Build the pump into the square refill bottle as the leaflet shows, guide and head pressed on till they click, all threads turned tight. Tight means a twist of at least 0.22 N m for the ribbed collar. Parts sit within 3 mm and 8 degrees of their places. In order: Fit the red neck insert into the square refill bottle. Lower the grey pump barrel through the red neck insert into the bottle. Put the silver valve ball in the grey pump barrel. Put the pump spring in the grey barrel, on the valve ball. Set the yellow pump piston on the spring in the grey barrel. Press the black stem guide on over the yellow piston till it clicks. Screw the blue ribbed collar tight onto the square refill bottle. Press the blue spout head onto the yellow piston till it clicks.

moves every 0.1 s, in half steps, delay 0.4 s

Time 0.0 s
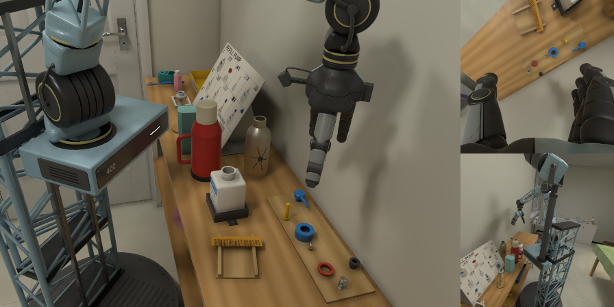C532 R550597413500600500535499594152t500408676i530590678m500590678r470590678e449475436

hold
B497500504
B490500515
B479499530
R498498504 B469499546
R498498506 B460498557
B454497566
B450497572
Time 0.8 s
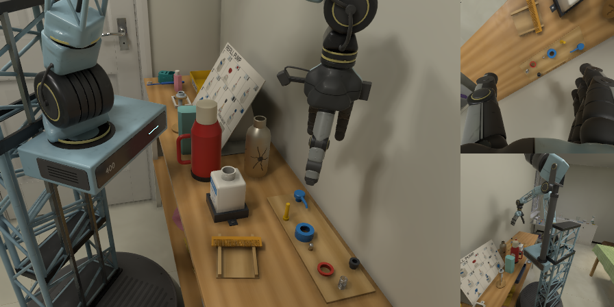C532 R550597417500600501533499595152t500408676i530590678m500590678r470590678e448475437

R498498502 B449497573
B450497570
B454497566
B461498556
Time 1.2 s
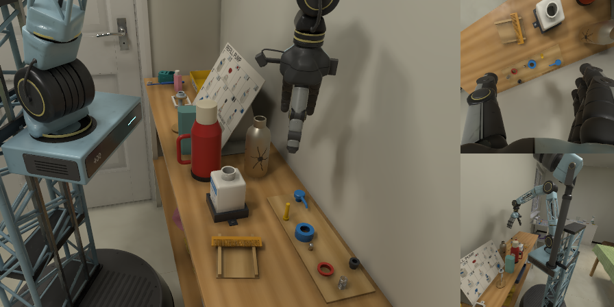C532 R540597448500600501516499599152t500408676i530590678m500590678r470590678e438475449

B470499543
R503502497 B480499527
R503502497 B491499513
R502500494
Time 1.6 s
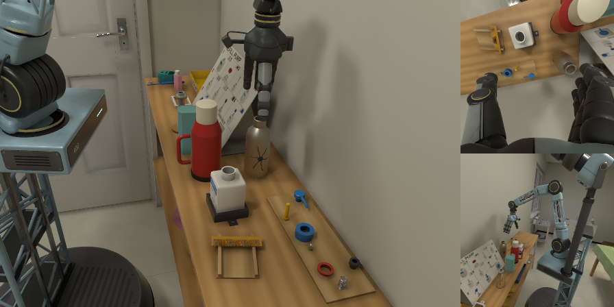C532 R522597480500600500497500600152t500408676i530590678m500590678r470590678e421475462

hold
R501500498
hold
hold
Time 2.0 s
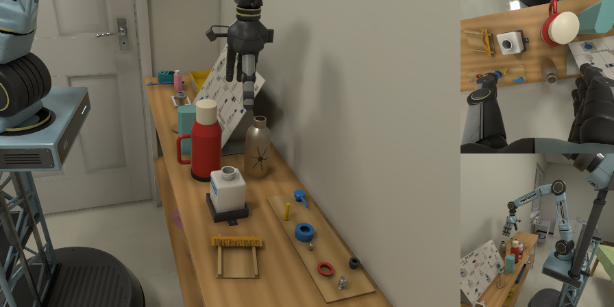C532 R514597490500600500491500600152t500408676i530590678m500590678r470590678e413475467

hold
hold
B500500500
Ri500506497r500506497
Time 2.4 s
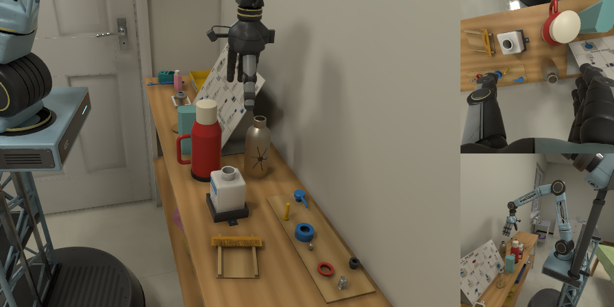C532 R514597490500600501491500600152t500408676i530590678m500590678r470590678e413475466

Ri500517492r500517492
Ri500522488r500522488
Ri500523487r500523487
Ri500518488r500518488
Ri500514489r500514489
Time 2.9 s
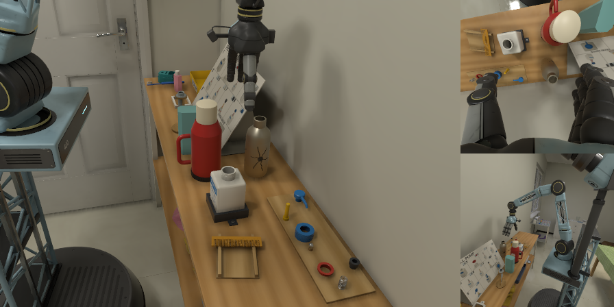C532 R514597490500600501491499600152t500408676i530593677m500590678r470593677e413475466

hold
hold
R500478500t500502500m500499500
R501456496500498500500t500505500m500495500
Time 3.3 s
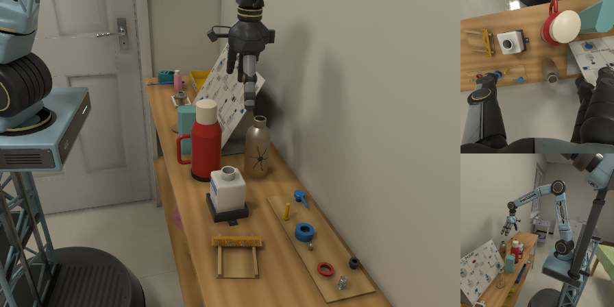C532 R514597490500600501491499600152t500407676i530619662m500590678r470619662e413475466

R513442477500492500500t500508500m500492500
R526450454502484501500t500510500m500490500
R541472430502476501500t500511500m500490500
R546496417502472501500t500509500m500489500
R548518416502472501500t500507499m500489499
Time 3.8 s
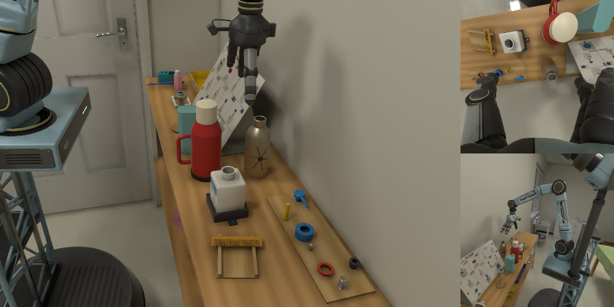C532 R514591489500600501490499599152t500411676i530621660m500587679r470621660e411475467

R548532417502472501500t500506499m500490499
R546544421500472500500t500506499m500490499
R542552426500474500500t500507500m500490500
R541558430500476500500t500508500m500489500
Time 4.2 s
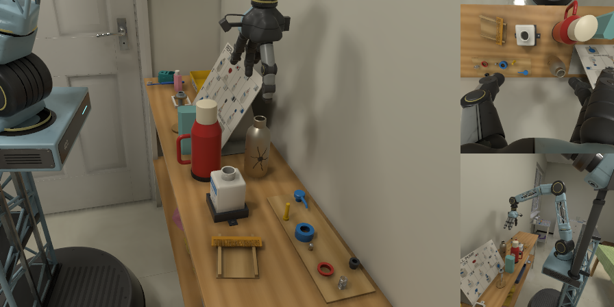C532 R522587475500600502473498596128t500422677i530621660m500574679r470621660e413476463

R538562431500476500500t500509500m500488500
R538564433500478500500t500509500m500488500
R537566435500478500500t500509500m500488497
R539566435501478498500t500509500m500488492
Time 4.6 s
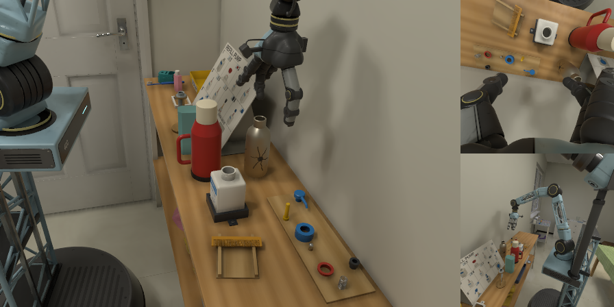C532 R531596460498600503455497589109t500429676i530621660m500561678r470621660e424481454

R537566435501478498500t500509500m500488487
R536568437502478501500t500509500m500489485
R536570439500478500500t500509500m500496493
R536570439500478500500t500510496m500497495
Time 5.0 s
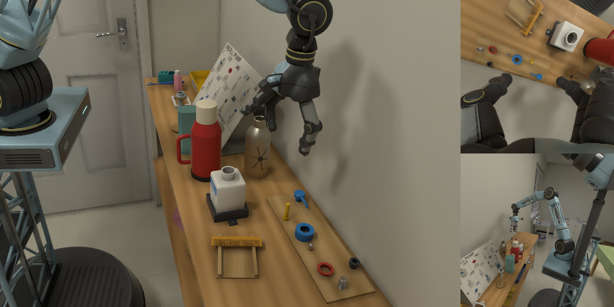C532 R538607448497600503443496582088t500437676i530621660m500549677r470621660e434489445

R536570439500480500500t500511490
R535572440500480500500t500512485
R535576440500480500500t500511485
R532576443501480498500t500511494i500502498m500491497r500502498
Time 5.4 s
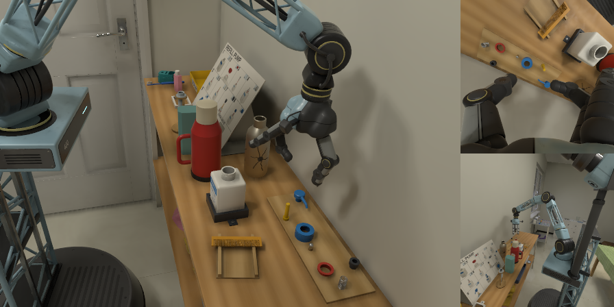C532 R546621435496600504431494572064t500447676i530621660m500534662r470621660e444499436

R531578445501482498500t500497502i500504496m500500499r500504496
R530580447500482500500t500497500i500504496m500501500r500504496
R530580449500482500500t500499497
R527580455498484499500t500504499i500503497m500493498r500503497
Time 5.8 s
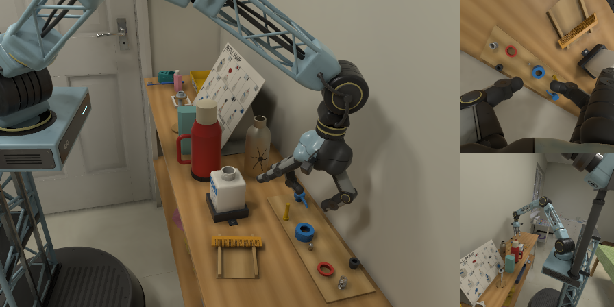C532 R553638422495600504420493560047t500463661i530621660m500533660r470621660e454512427

R523576460498486499500t500510499i500499500m500482493r500499500
R517564470498490499500t500501499i500505496m500502501r500505496
R511548481501494498500i500508493r500508493
R506530489501496498500m500512504
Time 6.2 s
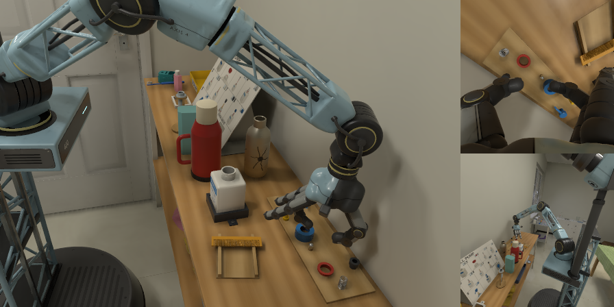C532 R559652413494600504414492550046t500463660i530620661m500532660r470620661e462526420

R503518497i500505496r500505496
hold
hold
hold
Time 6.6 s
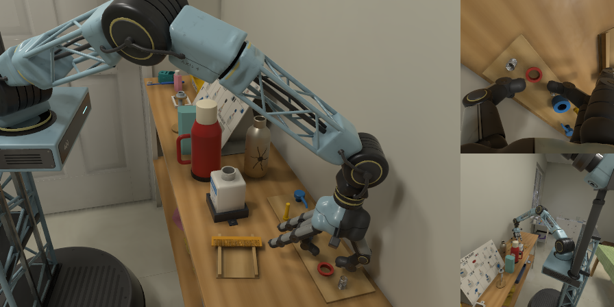C532 R563666406493600504410492544041t500466658i530622659m500530660r470622659e467538416

hold
hold
hold
hold
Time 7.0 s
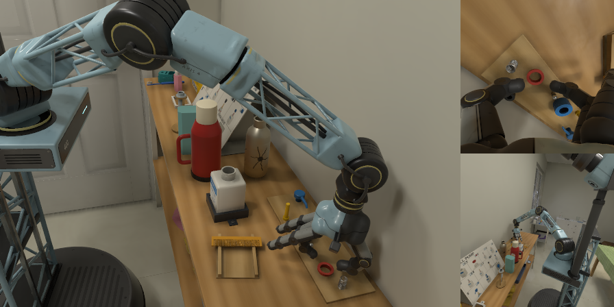C532 R563668405494600503410493543045t500465658i530625657m500533660r470625657e468540415

R500504500500498500500
R500508500500492500500
R501510498500488500500
R501510498498486499500
R501510498498486499500
R500512500500488500500
R501510498500490500500
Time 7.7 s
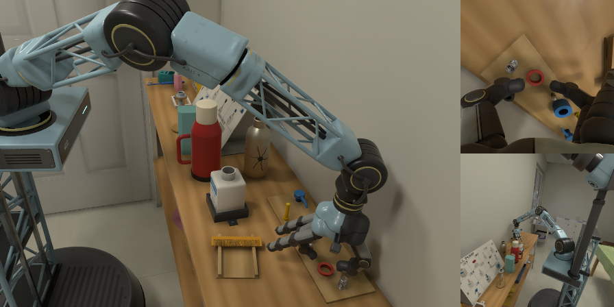C532 R563669405494600503409493540045t500465658i530625657m500533660r470625657e468540415

R501508498
R500506500
R500508500
R500508500
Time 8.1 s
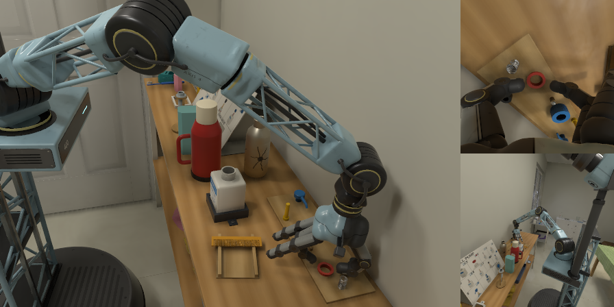C532 R563671405493600502405493532045t500465658i530625657m500533660r470625657e468542414

R500506500
R499506502
R500506500
R500506500
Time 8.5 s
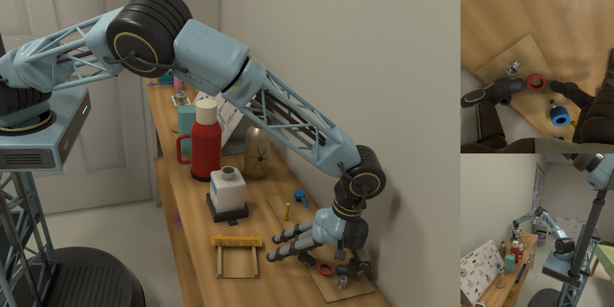C532 R563672405493600502405493530045t500465658i530625657m500533660r470625657e469543414

R500506500
R500506500
R500498500
hold
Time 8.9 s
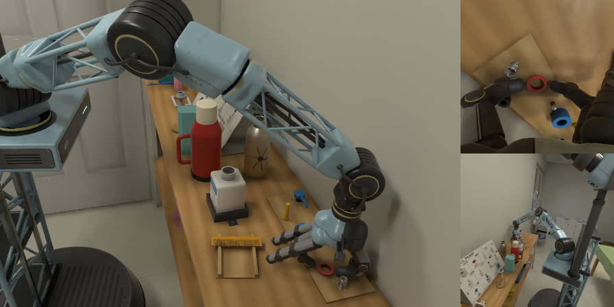C532 R563674405493600502405493530045t500465658i530625657m500533660r470625657e469544414

Rt500499501
Rt500499500
R500500500
hold
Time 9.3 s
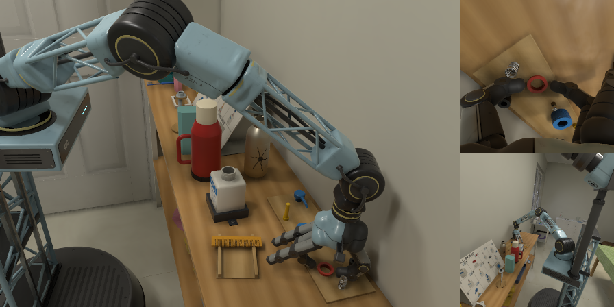C532 R563674405494600502405494530045t500465658i530625657m500533660r470625657e469544414

Rt500501500m500498500
Rt500504500m500494500
Rt500507500m500491500
Rm500495500
Rt500505500m500495500
Rt500499500i500499501m500498499r500499501
R499500502t500500499i500495504m500497498r500495504
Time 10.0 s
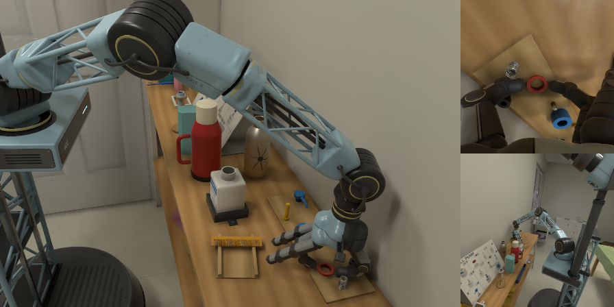C532 R563674405493600502405493530041t500466658i530625657m500530660r470625657e469544414

Rt500501499i500494505m500496498r500494506
Ri500493506r500493506
Ri500492506r500492506
hold
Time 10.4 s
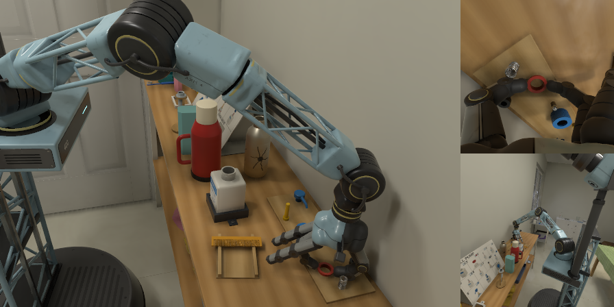C532 R563674405493600502405493530034t500469658i530625657m500527660r470625657e469544414

hold
R500492500i500496502r500496502
R500482500
R493460506
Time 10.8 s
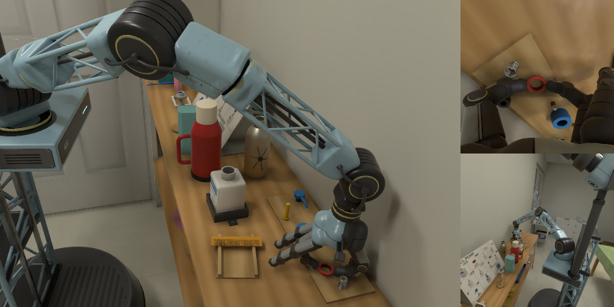C532 R563674405494600502405493530033t500469658i530616664m500526660r470616664e469544414

R484438513
R468418529500502500500
R451412546
R438414558500504500500
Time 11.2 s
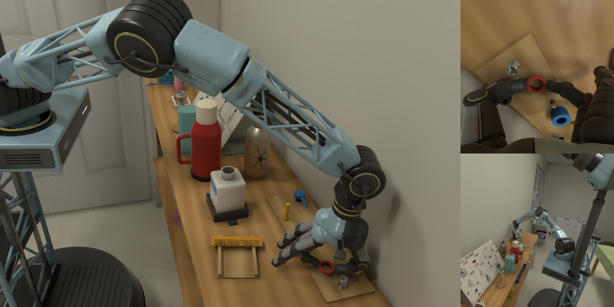C532 R563672405494600502405493530033t500469658i530611667m500526660r470611667e469543414

R431418564
R427426569501504503500
R426432573501504503500
R423438576501504503500
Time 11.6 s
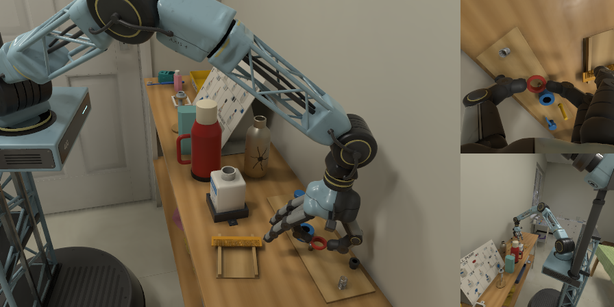C532 R556656412494600502405494531033t500469658i530610667m500526660r470610667e462529417

R418440576501504503500
R418446576501504503500
R418452578501504503500
R416462582501506503500
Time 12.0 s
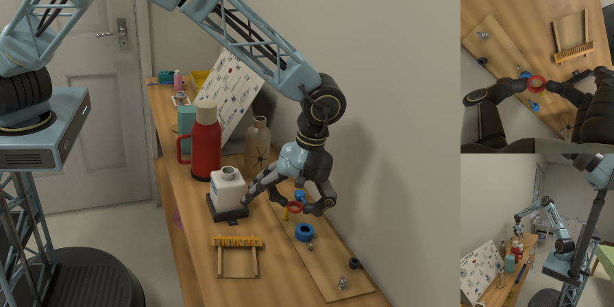C532 R544643424495600502406494534033t500469658i530610667m500526660r470610667e450510423

R412476583501506503500
R414494581
R423508576502504501500
R440520559
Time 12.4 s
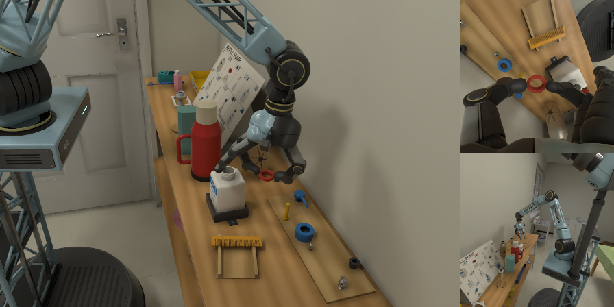C532 R525631441494600502407494537033t500469658i530610667m500526660r470610667e437495432

R458526538
R478526520
R493520508
R499512504
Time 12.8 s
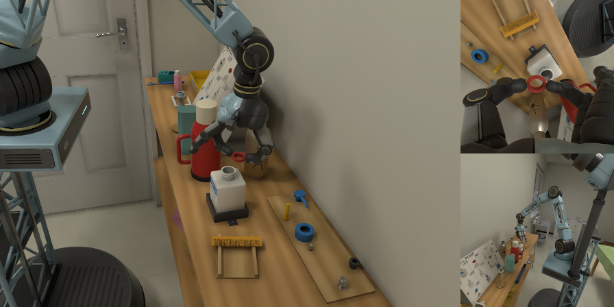C532 R509630456495600502409494540033t500469658i530610667m500526660r470610667e426486441

R500504500
hold
hold
R500500500
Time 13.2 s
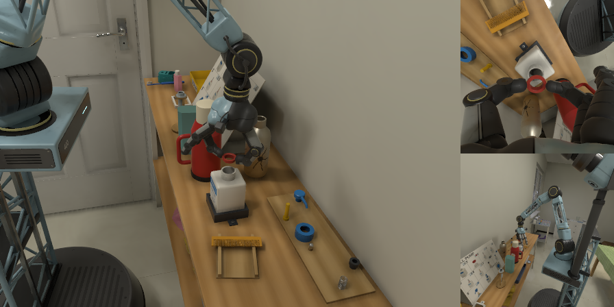C532 R505634460494600502409494540033t500469658i530610667m500526660r470610667e426485443

hold
hold
Rt500503499i500500501m500498500
R500502500
R500508500
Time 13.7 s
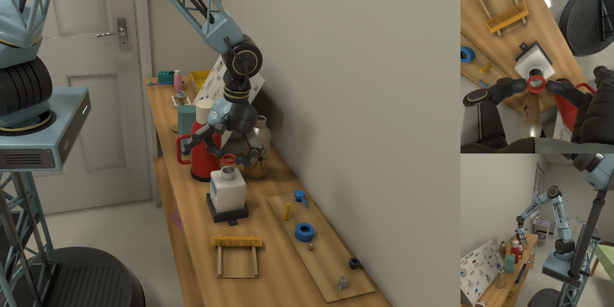C532 R505635460494600503409493540033t500469658i530610667m500526660r470610667e427485443

R500510500
R500512500m500497499r500500501
R500510500t500500501i500507495m500500501r500507495
R500510500t500503501i500514489m500499501r500514490
Rt500501500i500512490m500499500r500512491
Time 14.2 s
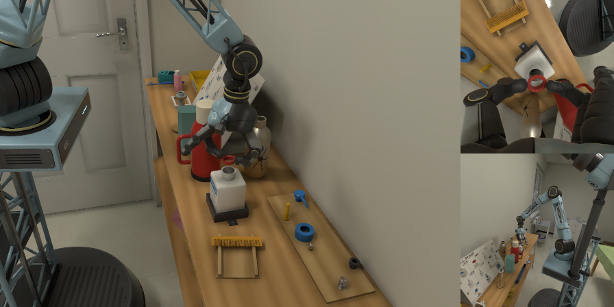C532 R505635460494600503409493540031t500471657i530611668m500525660r470610667e427485443

Rt500502500i500503498m500496499r500503498
Rt500502500i500504497m500499500r500502498
R500500500500494500500t500503499i500501499m500496498r500501499
R500502500499480497500t500502500i500502498m500500501r500503497
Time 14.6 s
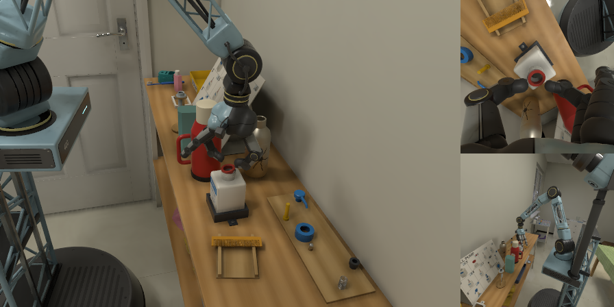C532 R505638460494600503409493540029t500472658i530616664m500524660r470616664e428486443

R500504500500468496500t500502499m500496499r500501499
R500506500500462496500t500505498i500499500m500491497r500495504
R500506500500462496500t500501500i500505496m500501500r500501499
R500506500500466496500
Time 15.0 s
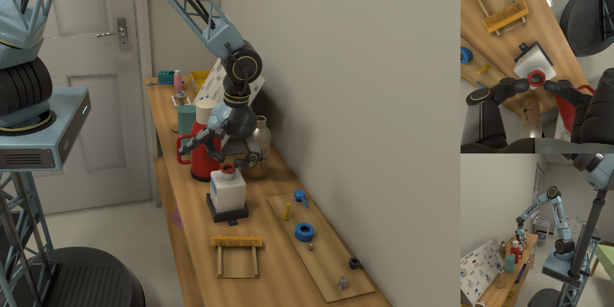C532 R505638460494600503408493539024t500474658i530623659m500521660r470623659e429486442

R499504502500476496500i500505496
R499506502499488497500t500499501i500505496
R500508500i500502498
R500508500
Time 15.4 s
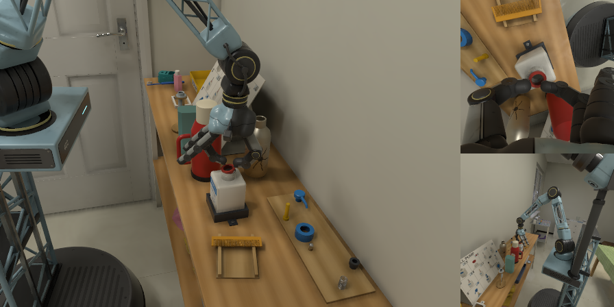C532 R505639460497600501401496516015t500477657i530619662m500515658r470621660e428487441

R500506500500500500500i500501499
R500506500i500503497
R500508500i500503497
R500508500
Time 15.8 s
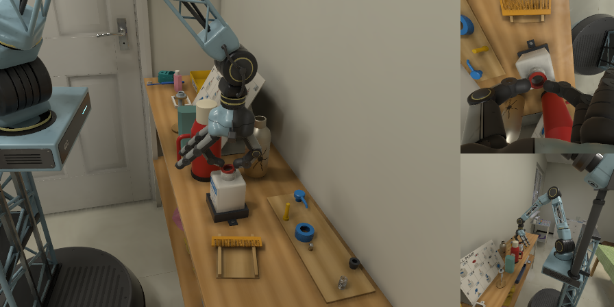C532 R505640460498600500400498505021t500476658i530624658m500521660r470624657e428487440

R500508500i500503497
R500510500m500501501
R498512499
R500500500m500501502
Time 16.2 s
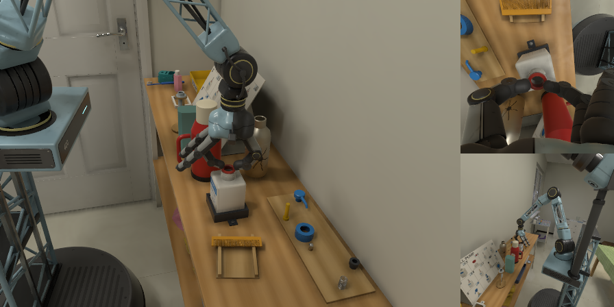C532 R505641460499600500400499505022t500476657i530623659m500521659r470624657e429488440

Rt500499502
R500500500t500499502
hold
hold
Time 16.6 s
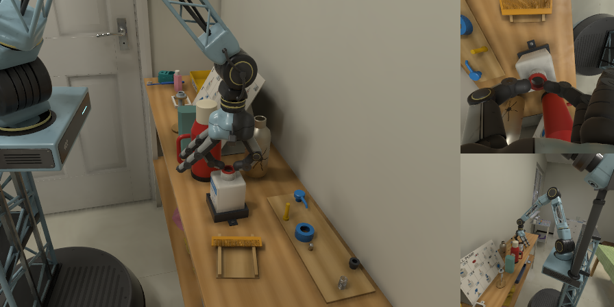C532 R505642460499600500400499505021t500477656i530622659m500521659r470624657e430488440

hold
R498480499t500496501m500504501
R497456503m500505501
R491426518m500503500
R486412538500502500500t500499500
R478406558500504500500m500499499
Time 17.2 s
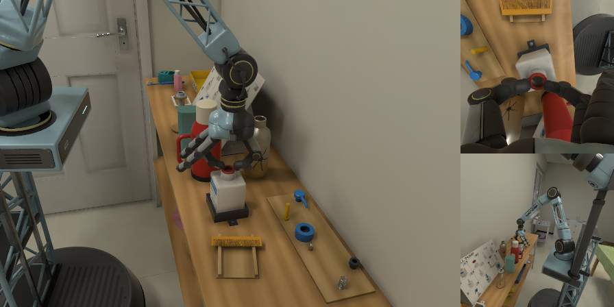C532 R505642460498600500400498505022t500476658i530622659m500521660r470624657e429488440

R473412573
R469424583501504503500
R467434588501504503500
R465446596501506503500
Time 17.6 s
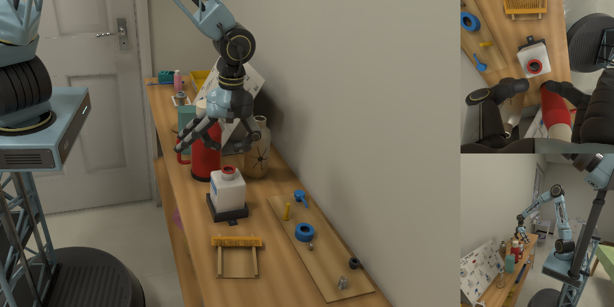C532 R503627465499600500400499506029t500473658i530622659m500525661r470624657e421482444

R460458602
R458476608501506503500
R460488609
R460500609502506501500
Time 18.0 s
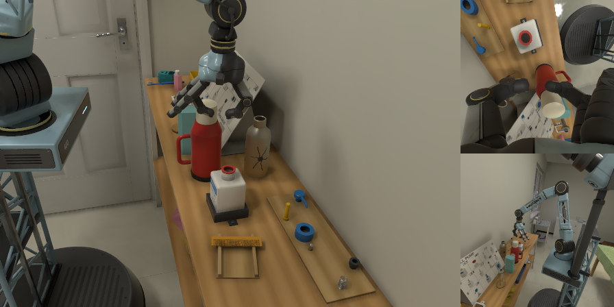C532 R497612481499600500400499509028t500473658i530622659m500524660r470624657e409475454

R460506609500506500500
R460514609502506501500
R460518609501504503500
R460522607502506501500
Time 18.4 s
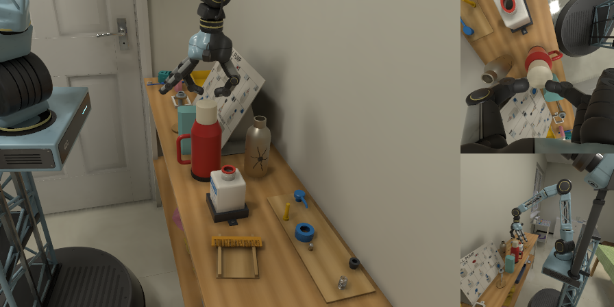C532 R489607503498600500401498512028t500473658i530622659m500524660r470624657e403472463

R460522607502506501500
R458526608502506501500
R461530605502504501500
R461536605502504501500
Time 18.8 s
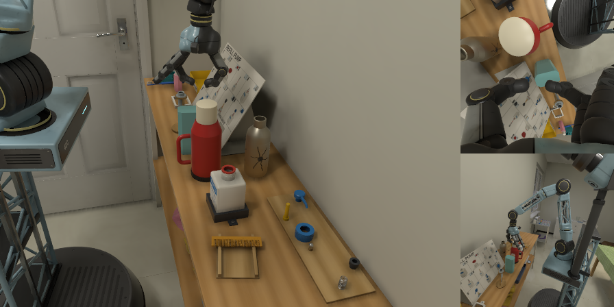C532 R481609522497600500401497516028t500473658i530622659m500524660r470624657e405473468

R462540603502504501500
R463548599502504501500
R465554596502504501500
R469558584502504501500
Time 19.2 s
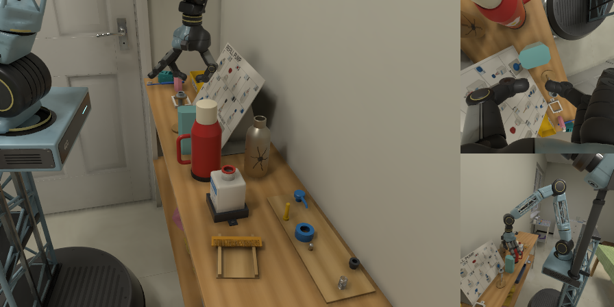C532 R472615546497600500402497520028t500473658i530622659m500524660r470624657e413475474

R474556569503504499500
R481548546
R488538527
R495526513
